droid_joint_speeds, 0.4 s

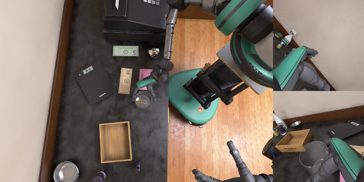R joints 0 58 -29 121 -5 -46 130, 486 -228 87, 55 54 -63, 70 -71 0, 96, tips 15 -18 120, 21 97 125, 4 100 125, -13 101 122, -28 100 104. L joints 46 23 -7 112 74 -65 74, 499 59 517, -4 -100 -5, -100 4 1, 96, tips 15 12 123, 21 -106 124, 4 -106 125, -13 -107 122, -28 -104 102. Torso joints 354. Camera 586 -147 1005, -11 -14 -98, -74 67 -1

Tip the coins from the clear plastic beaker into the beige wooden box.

[0.02, -0.03, -0.01, -0.02, 0.00, 0.00, -0.02, 0.18, 0.000, 0.033, 0.007, 0.000, -0.018, -0.001, 0.000, -0.007, -0.001, 0.000, -0.021, 0.000, 0.000, -0.017, 0.006, 0.00, 0.00, 0.00, 0.00, 0.00, 0.00, 0.00, 0.00, 0.000, 0.000, 0.000, 0.000, 0.000, 0.000, 0.000, 0.000, 0.000, 0.000, 0.000, 0.000, 0.000, 0.000, 0.000, 0.000]
